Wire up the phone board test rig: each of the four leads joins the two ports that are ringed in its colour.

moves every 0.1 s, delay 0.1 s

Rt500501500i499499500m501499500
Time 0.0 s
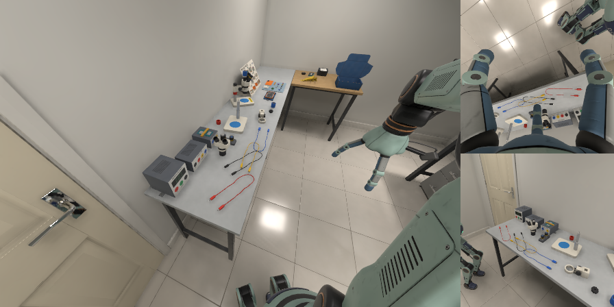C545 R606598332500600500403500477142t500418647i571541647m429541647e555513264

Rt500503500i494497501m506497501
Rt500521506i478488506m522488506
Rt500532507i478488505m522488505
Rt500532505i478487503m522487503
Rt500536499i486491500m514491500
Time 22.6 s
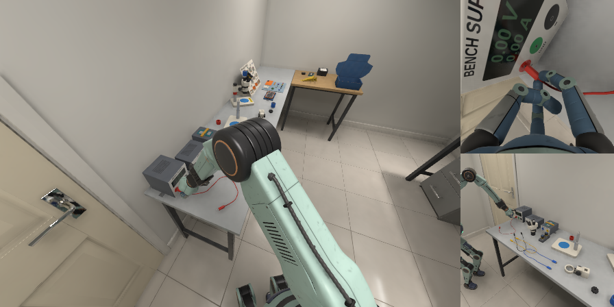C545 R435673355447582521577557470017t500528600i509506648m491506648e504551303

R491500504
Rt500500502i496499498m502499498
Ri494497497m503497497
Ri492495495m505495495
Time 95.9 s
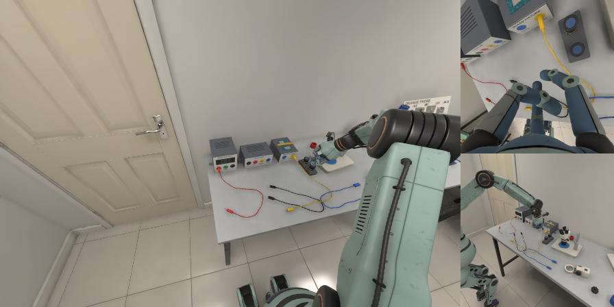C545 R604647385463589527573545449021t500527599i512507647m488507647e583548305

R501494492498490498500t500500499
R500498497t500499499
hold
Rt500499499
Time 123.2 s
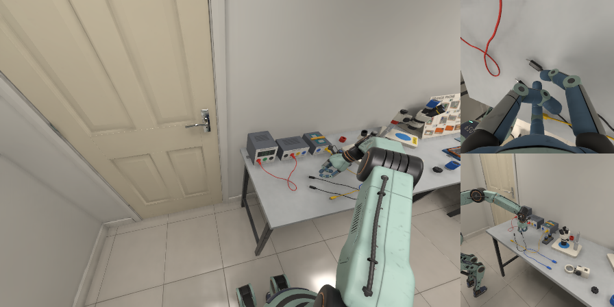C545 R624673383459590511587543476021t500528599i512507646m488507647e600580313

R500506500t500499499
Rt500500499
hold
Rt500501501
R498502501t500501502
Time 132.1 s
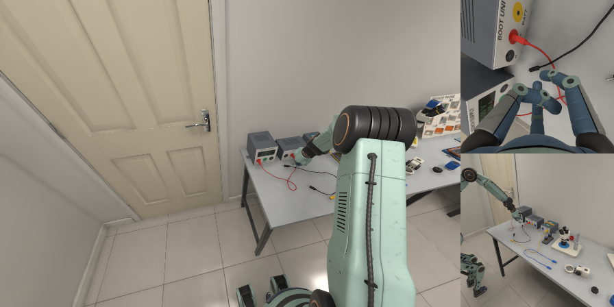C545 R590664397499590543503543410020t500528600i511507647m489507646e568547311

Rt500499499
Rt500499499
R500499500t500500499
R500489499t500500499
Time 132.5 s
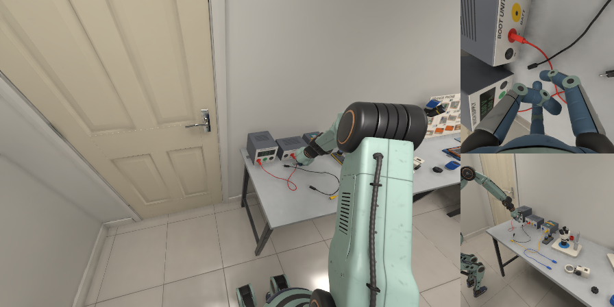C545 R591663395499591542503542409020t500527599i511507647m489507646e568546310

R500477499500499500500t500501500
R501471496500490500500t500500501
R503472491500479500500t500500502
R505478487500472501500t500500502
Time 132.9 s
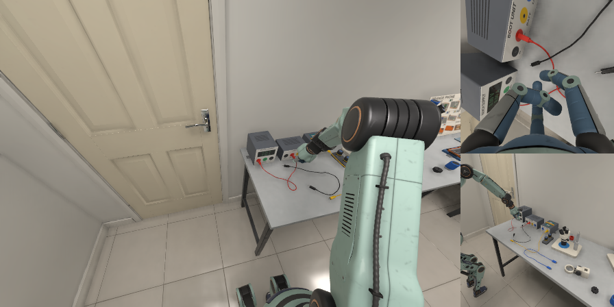C545 R591655395496591542508542410020t500527598i511507647m488507646e567541306

R505487486500469501500
R505492487500467500500t500500498
R504492486500467500500t500499498
R504491486500466500500
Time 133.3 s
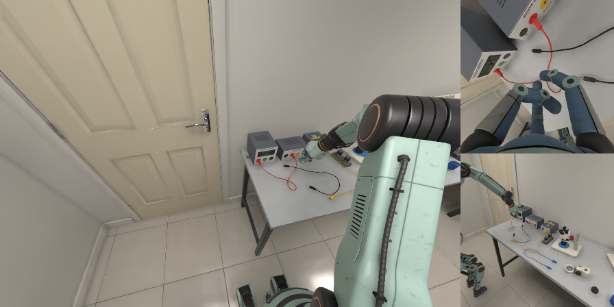C545 R592648389478591536547542422020t500527600i511507647m488507646e572540303

R504492486500467500500t500500499
R504494488500472501500
R503495492500479501500t500501500
R502497495500487500500t500500501
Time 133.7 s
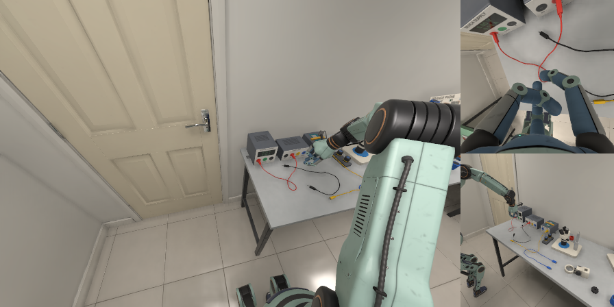C545 R594644382464590523577543452020t500527598i511507647m488507646e577542303

R500499498t500500502
Rt500500502
hold
Rt500500498
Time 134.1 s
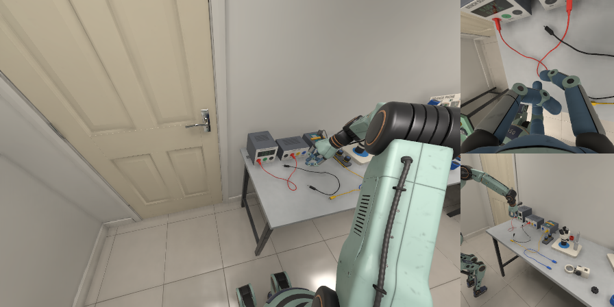C545 R594643381462591518582543461020t500527600i511507647m488507646e578543304

B500496500
B500488499
B501480499
B501475499
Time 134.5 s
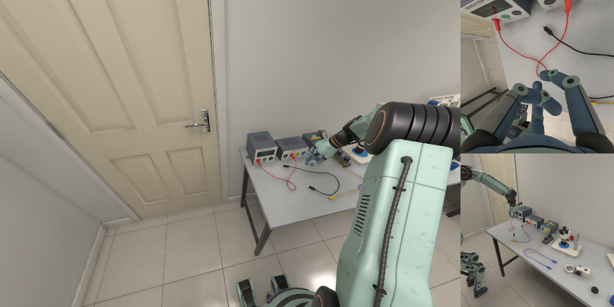C545 R594643381462591518582542461020t500527598i511507647m488507646e580543304

Rt500500501 B501475499
B500479499
Rt500500502 B500487500
hold
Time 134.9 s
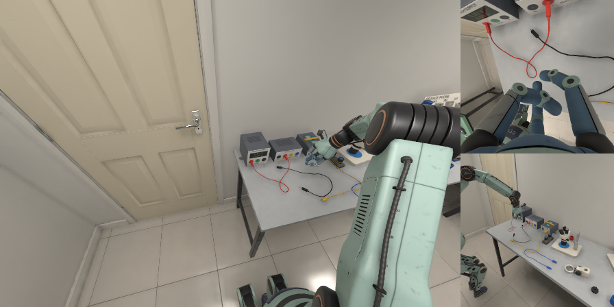C545 R594644381461590518582543461020t500527598i511507647m488507646e578543304

hold
Rt500500498
hold
hold
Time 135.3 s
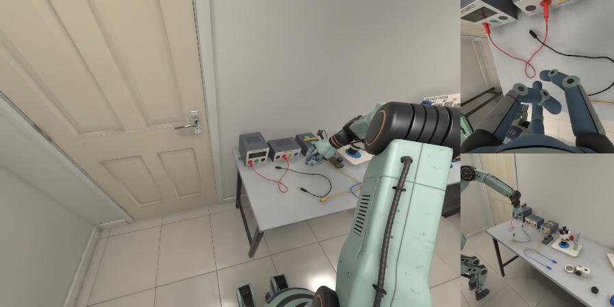C545 R594643381462591518582542461020t500527599i511507647m488507646e578543304

hold
hold
R500506488500498500500t500500501
R499512477500495500500
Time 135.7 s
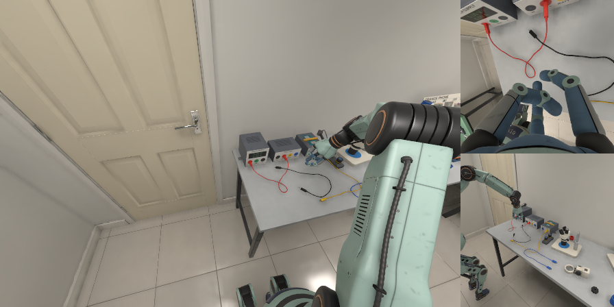C545 R594643381462591518582543461020t500527597i511507647m488507646e578543304

R498512482500483500500t500500502
R497511493500471500500
R496511502500465500500
R495510505500464500500t500500498
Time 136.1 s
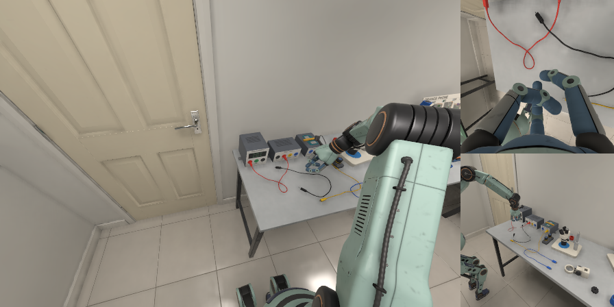C545 R593647374459590511587543476020t500527599i511507647m488507646e579545306

R494509506500464500500
R494509506500465500500
R494508508500465500500
R494507508500465500500
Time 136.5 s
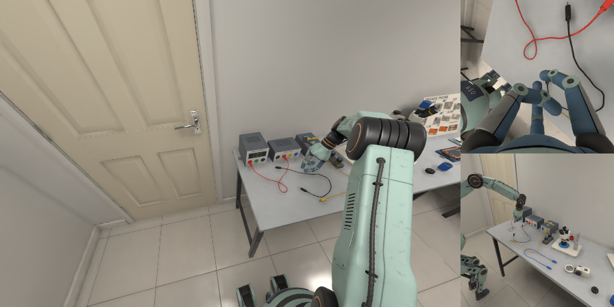C545 R591652375460590486585543531020t500527598i511507647m488507646e580558314

R494507509500465500500t500500501
R494507509500464500500
R494508509500464500500t500500502
R494507509500464500500t500500502
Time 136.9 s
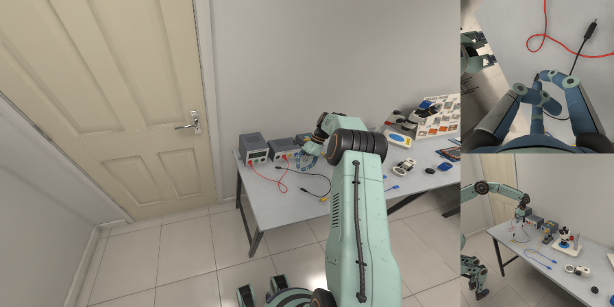C545 R589655378473590467557543570020t500527598i511507647m488507646e576571322

R494506508500465500500
R494506508500465499500t500500498
R494506509500465499500t500499498
R494506509500464500500
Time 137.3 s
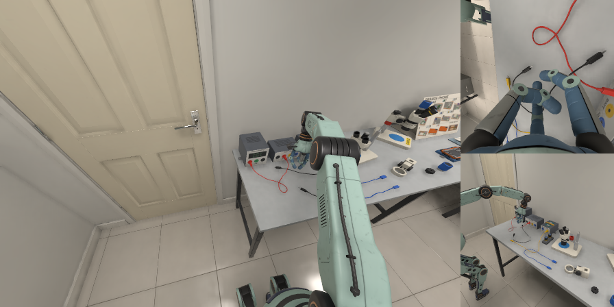C545 R587658382494590458513543589020t500527600i511507647m488507646e569580326

R494506508500464500500t500500499
R494505508501465500500
R494505508501465500500t500501500
R495505508500464500500t500500501
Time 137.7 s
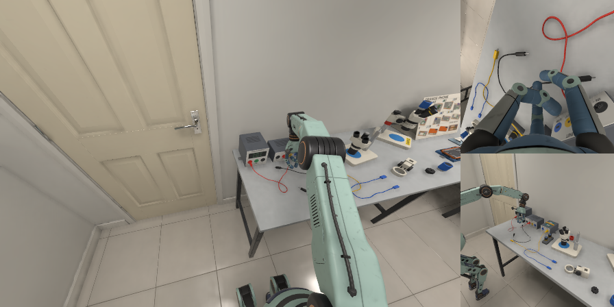C545 R585661386516590461466543584020t500527598i511507647m488507646e561579328

R495506508500464500500t500500502
R495505508501465500500t500500502
R495505508501464500500
R495505507500464500500t500500498
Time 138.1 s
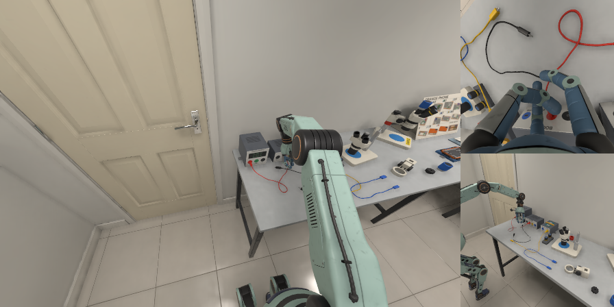C545 R583663390534591474428542554020t500527599i511507647m488507646e555571326

R496505507500465500500
R496505508501465500500
R497504507501465500500
R497504507500464500500
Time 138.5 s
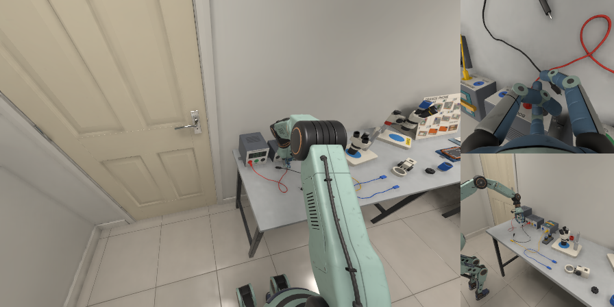C545 R581665394542591495410542509020t500527597i511507647m488507646e551562322

R497504508500464500500t500500501
R497505508501465500500
R497505508501464500500t500500502
R498504508500465500500t500501502
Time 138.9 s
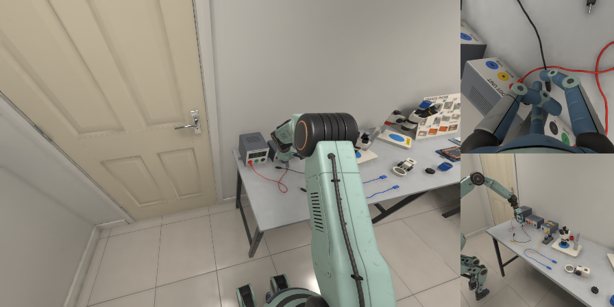C545 R580667398540591515416542466020t500527598i511507647m488507646e551555319

R498505509500465501500
R497506512500466501500t500500498
R496510517501478500500t500499499
R494515521501489500500t500499499
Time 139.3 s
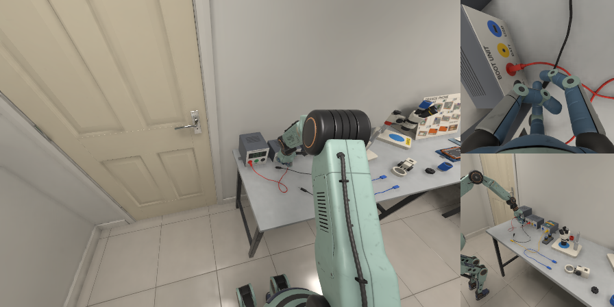C545 R578670403524591534448542425020t500528599i511507647m488507646e554553317

R495511515t500499499
R498504506t500500499
R500499501500500500500t500500501
hold
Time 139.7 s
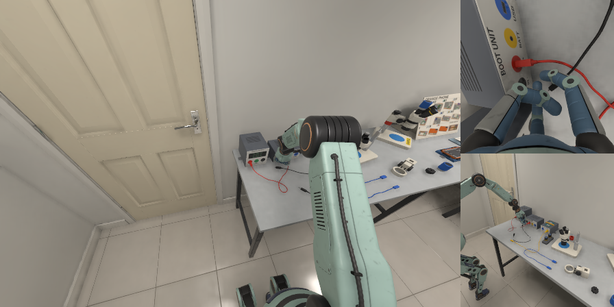C545 R576674409521591537456542421020t500527598i511507647m488507646e555559320

hold
R500508500t500501501
R500515499
R500519499t500500498
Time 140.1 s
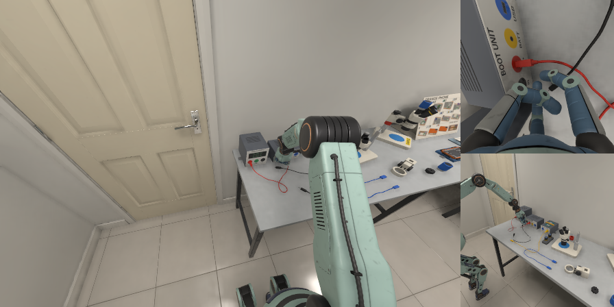C545 R576675409521591537456542421020t500527599i511507647m488507646e555560321

R499516499t500499499
R496510493t500499499
R493503487t500499499
R491500485t500500499
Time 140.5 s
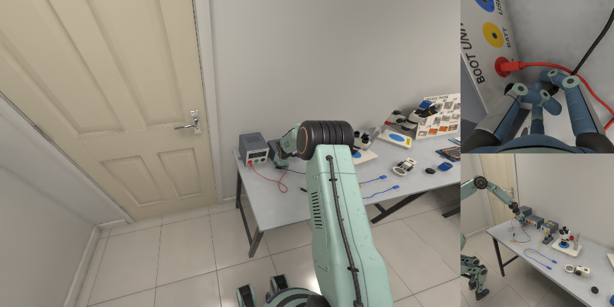C545 R576681407521591537456542421020t500527598i511507647m488507646e555563322

R491500485t500500501
R492500484
R492500484t500501502
R491500484t500501502
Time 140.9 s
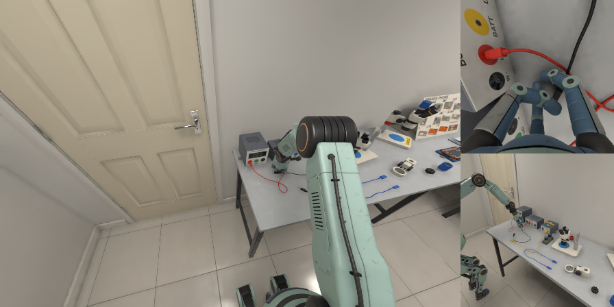C545 R572681401521591537456542421020t500527599i511507647m488507646e553558320

R491500484t500501501
R491500484t500499498
R492499486t500499499
R496495492t500499499
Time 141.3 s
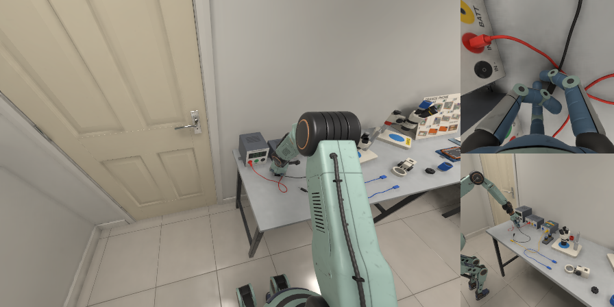C545 R568681394520591537456542421020t500528600i511507647m488507646e551554318

R500489499t500500499
R500482500t500500499
R499478498
R499485498t500500501
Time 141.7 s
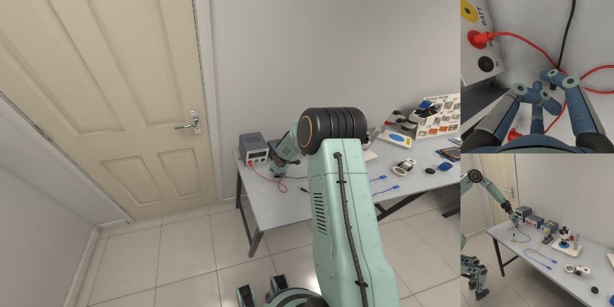C545 R567677392520591537456542421020t500527598i511507647m488507646e550550315

R499495499t500501502
Rt500501502
hold
R501499498500501500500t500499498
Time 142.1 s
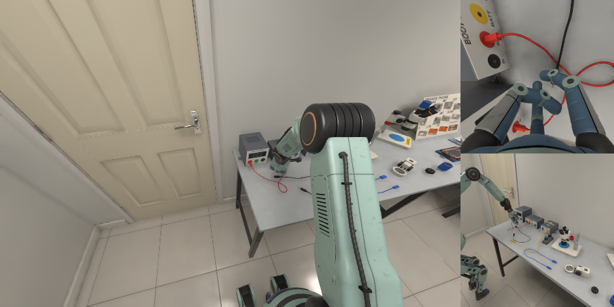C545 R567673392520591537456542421020t500527599i511507647m488507646e550547313

R504496489500504500500t500499499
R506493481500509500500t500499499
R505493482500520500500t500500499
R503496489499530500500
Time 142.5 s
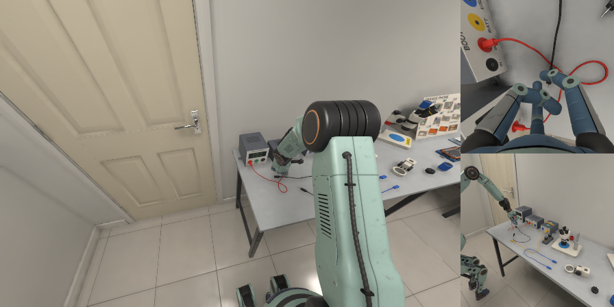C545 R568671387523591536451542424020t500527599i511507647m488507646e549545311

R501499493499534499500t500501500
R501499494500536499500t500500501
R502499494500536500500t500500502
R503498494500535500500t500500502
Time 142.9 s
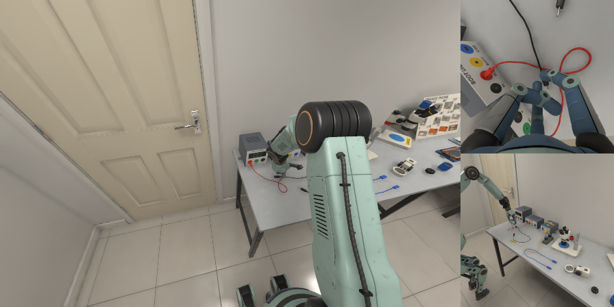C545 R570670383537591520421543457020t500528598i511507647m488507646e546546312

R503499494499535500500
R503499494499536500500t500500498
R503499494500536500500t500499498
R503499495500535500500
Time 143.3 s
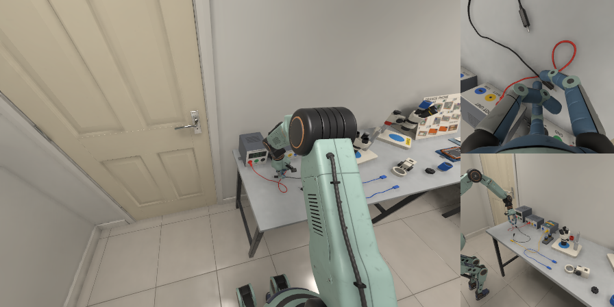C545 R571669380542591501409542497020t500527600i511507647m488507646e545552316

R504499494499535500500
R505499494499536500500
R505499495500536500500
R505499494500536500500t500501501
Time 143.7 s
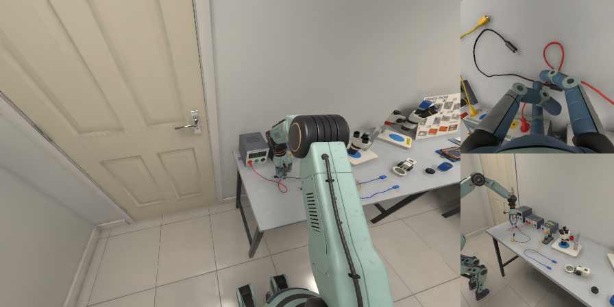C545 R573668376535591477424542549019t500527598i511507647m488507646e548559321

R506499494500535500500
R507500494500536500500t500501502
R507501495500536500500
R507501496500536500500t500499498
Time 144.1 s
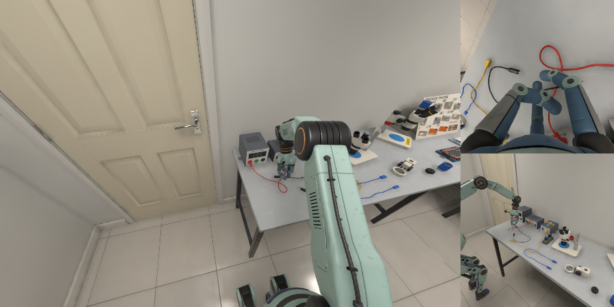C545 R575668373519591462461542582020t500527599i511507647m488507646e555564323

R507502499500536500500t500499499
R506503503500535500500t500499498
R505504506500535501500
R503503507500536501500
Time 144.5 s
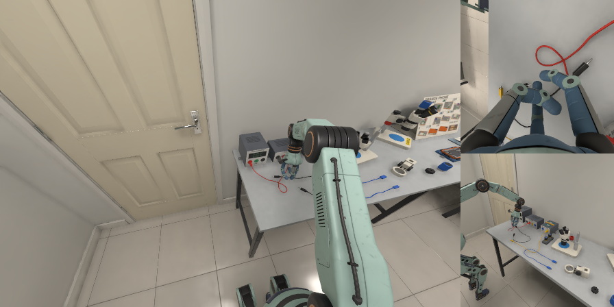C545 R577669372497591458508542590020t500527598i511507647m488507646e563569324

R502503507500536500500
R501503507500535500500t500501501
R500503507500535500500t500501502
R500503507500535500500t500501502
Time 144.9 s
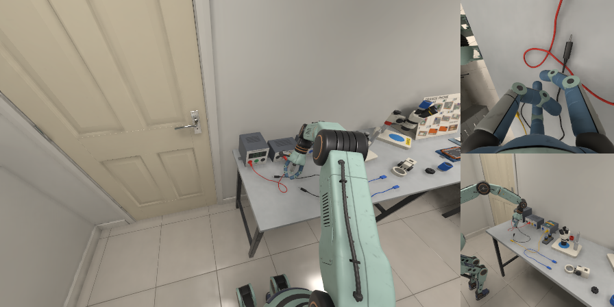C545 R577670376475591466554542573020t500527598i511507647m488507646e570572324

R499503507500536500500
R499503506500536500500t500499498
R499503506501535500500t500499499
R498504507501534500500t500499498
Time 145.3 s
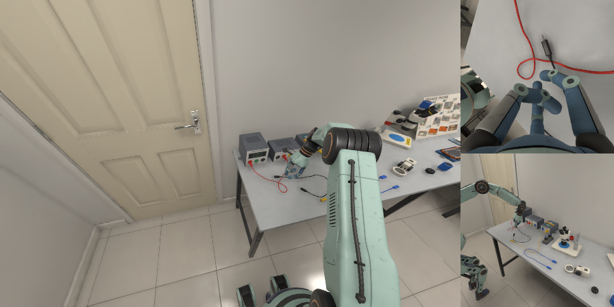C545 R576672379463591480581542541020t500528600i511507647m488507646e574568321

R495509512500524500500
R492512517500512500500
R494509513500505500500t500500501
R498503505
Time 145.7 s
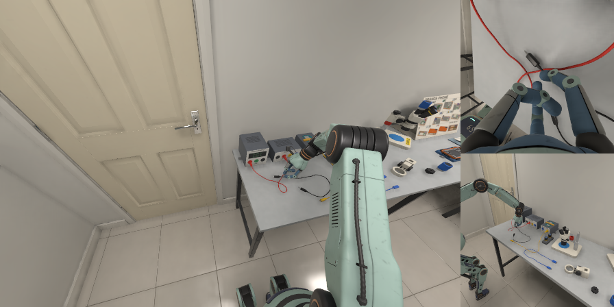C545 R574675385458591498591542503019t500527597i511507647m488507646e574566321

R500500500t500501502
Rt500501502
Rt500501501i504502500m496502500
Rt500500498
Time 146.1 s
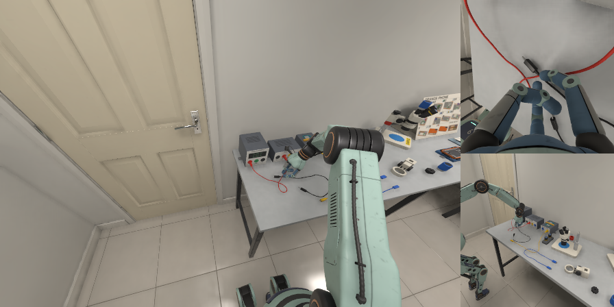C545 R573676386458591499591542502020t500527600i511507647m488507646e574567321

Rt500499499
Rt500499499i504502500m495503500
Rt500499499i505503500m495503500
Rt500500499
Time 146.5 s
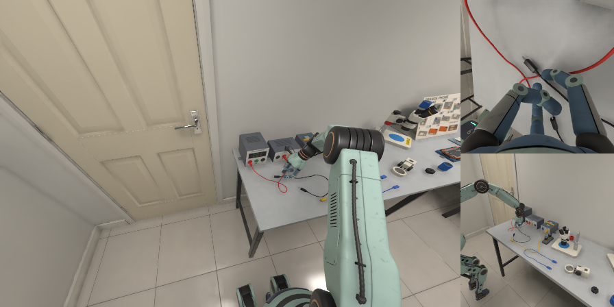C545 R573676386458591499591542502025t500527598i515509647m485509646e574567321

Rt500501500
Rt500501501
Rt500501502
Rt500500502
Rt500500502
Rt500500503
hold
R499500500
R493500500500502500500
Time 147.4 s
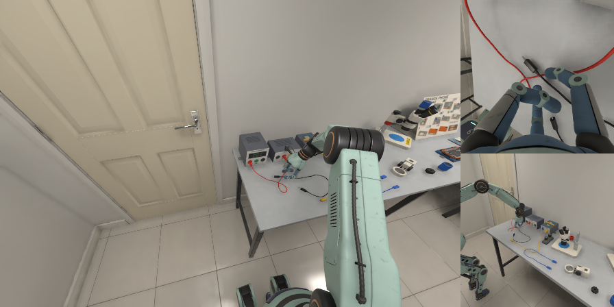C545 R573676386458591499591542502033t500528602i520511647m480511646e574567321

R486500500501504500500
R483500500501504500500
R482500499500504500500
R483500500500504500500
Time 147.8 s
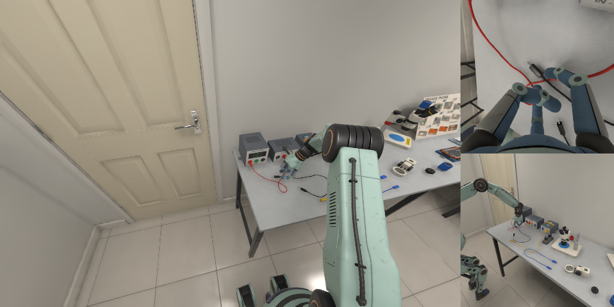C545 R569676386458591501591542498033t500528602i520511647m480511646e571565321

R485501500500504500500
R490505500
R496507500
R500505500
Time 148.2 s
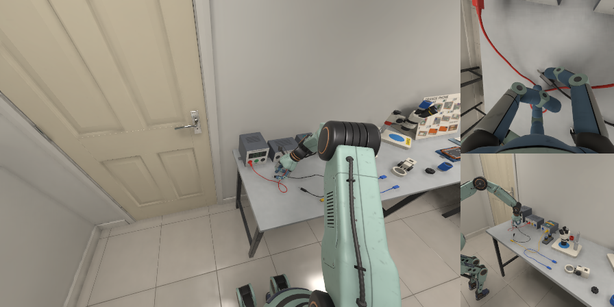C545 R563677386458591503590542494033t500528602i520511647m480511646e568563321

hold
hold
hold
R500502500
R500503500
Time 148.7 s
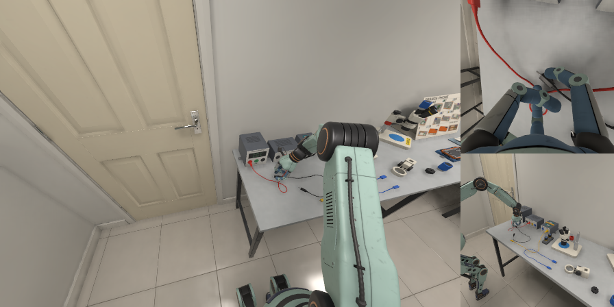C545 R562678386458591503590542494033t500528602i520511647m480511646e568564321

R500504499
R500505499
R500505500
R500504501
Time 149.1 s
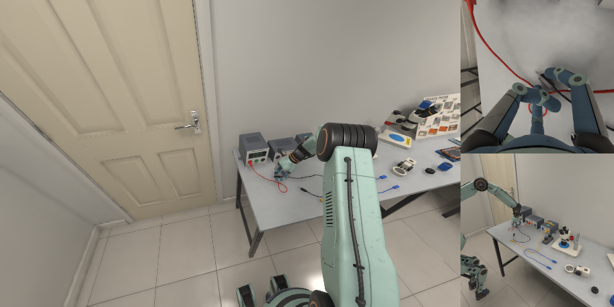C545 R562680386458591503590542494033t500528603i520511647m480511646e568565321

R500504500
R500504500
R500504500
R500500500
